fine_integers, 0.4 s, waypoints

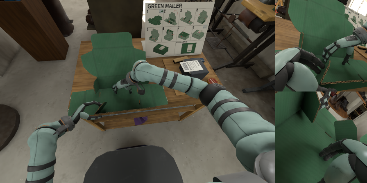R 490 12 15, 1 -1 -100, 17 99 -1, 68, tips 13 -1 104, 18 80 106, 4 80 105. L 381 126 57, -1 -91 -40, -100 -1 4, 43, tips 13 -11 104, 18 -68 106, 3 -67 105. Base. Head -8 46. Camera 201 -11 534, 48 -10 -87, -13 -99 4
49034,1202,1487,2691,31239,-122,6789,1253,-74,10422,1777,7968,10571,358,7982,10491,38091,12556,5664,15252,-14775,9540,4346,1287,-1144,10444,1777,-6786,10554,314,-6714,10501,0,0,0,-1387,8021

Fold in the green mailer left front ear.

48887,1026,366,2625,31337,-710,6926,1271,-87,10421,1781,7959,10575,441,8169,10794,38080,11723,5211,15225,-14959,9697,2844,1295,-2238,10334,1757,-6093,10527,315,-6456,10497,-2,-1,2,-1364,8014
